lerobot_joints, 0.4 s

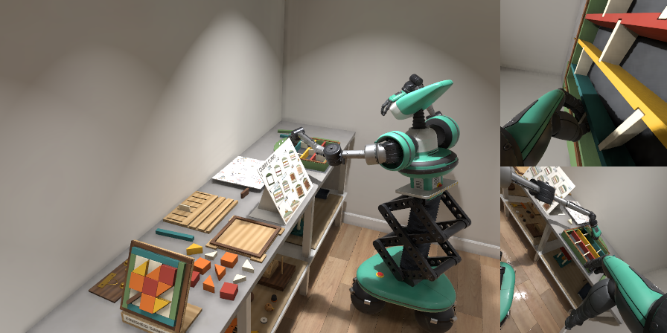R joints 85 55 -18 125 106 -107 17, 365 -178 307, -1 0 -100, 61 79 -1, 96, tips 15 -12 123, 21 106 124, 4 106 125, -13 107 122, -28 104 102. L joints 85 30 -58 48 79 -47 -66, 794 248 41, 49 22 -84, -47 88 -4, 3, tips 16 -37 125, 24 -54 126, 7 -55 125, -10 -43 56, -22 -41 51. Torso joints 160. Base. Camera -1018 1884 1089, 73 -53 -43, -59 -80 0
{"right_j1.pos": 85.2, "right_j2.pos": 54.9, "right_j3.pos": -17.8, "right_j4.pos": 125.5, "right_j5.pos": 105.7, "right_j6.pos": -106.8, "right_j7.pos": 17.5, "right_grip.pos": 100, "right_thumb_x.pos": 15.1, "right_thumb_y.pos": -12.1, "right_thumb_z.pos": 123.1, "right_index_x.pos": 21.1, "right_index_y.pos": 105.7, "right_index_z.pos": 124.2, "right_middle_x.pos": 4.0, "right_middle_y.pos": 106.4, "right_middle_z.pos": 125.3, "right_ring_x.pos": -12.5, "right_ring_y.pos": 106.8, "right_ring_z.pos": 121.6, "right_little_x.pos": -28.1, "right_little_y.pos": 104.4, "right_little_z.pos": 102.2, "left_j1.pos": 84.5, "left_j2.pos": 30.0, "left_j3.pos": -57.8, "left_j4.pos": 47.9, "left_j5.pos": 78.7, "left_j6.pos": -46.9, "left_j7.pos": -65.9, "left_grip.pos": 3, "left_thumb_x.pos": 15.8, "left_thumb_y.pos": -37.1, "left_thumb_z.pos": 124.6, "left_index_x.pos": 23.5, "left_index_y.pos": -54.3, "left_index_z.pos": 125.7, "left_middle_x.pos": 6.7, "left_middle_y.pos": -55.1, "left_middle_z.pos": 125.2, "left_ring_x.pos": -9.9, "left_ring_y.pos": -43.0, "left_ring_z.pos": 56.0, "left_little_x.pos": -21.8, "left_little_y.pos": -41.3, "left_little_z.pos": 51.2, "t1.pos": 160.3, "forward.pos": 0.0, "left.pos": 0.0, "turn_left.pos": 0.0}

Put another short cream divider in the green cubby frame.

{"right_j1.pos": 85.2, "right_j2.pos": 54.8, "right_j3.pos": -17.8, "right_j4.pos": 125.4, "right_j5.pos": 105.6, "right_j6.pos": -106.8, "right_j7.pos": 17.5, "right_grip.pos": 100, "right_thumb_x.pos": 14.9, "right_thumb_y.pos": -12.0, "right_thumb_z.pos": 123.1, "right_index_x.pos": 21.1, "right_index_y.pos": 105.6, "right_index_z.pos": 124.3, "right_middle_x.pos": 3.9, "right_middle_y.pos": 106.3, "right_middle_z.pos": 125.3, "right_ring_x.pos": -12.6, "right_ring_y.pos": 106.7, "right_ring_z.pos": 121.6, "right_little_x.pos": -28.2, "right_little_y.pos": 104.3, "right_little_z.pos": 102.2, "left_j1.pos": 84.4, "left_j2.pos": 30.0, "left_j3.pos": -57.9, "left_j4.pos": 47.8, "left_j5.pos": 78.8, "left_j6.pos": -46.9, "left_j7.pos": -66.6, "left_grip.pos": 6, "left_thumb_x.pos": 15.9, "left_thumb_y.pos": -36.0, "left_thumb_z.pos": 124.7, "left_index_x.pos": 23.5, "left_index_y.pos": -55.5, "left_index_z.pos": 125.9, "left_middle_x.pos": 6.8, "left_middle_y.pos": -56.2, "left_middle_z.pos": 125.4, "left_ring_x.pos": -10.0, "left_ring_y.pos": -43.2, "left_ring_z.pos": 55.5, "left_little_x.pos": -21.1, "left_little_y.pos": -41.2, "left_little_z.pos": 51.8, "t1.pos": 160.2, "forward.pos": 0.1, "left.pos": 0.0, "turn_left.pos": 0.0}
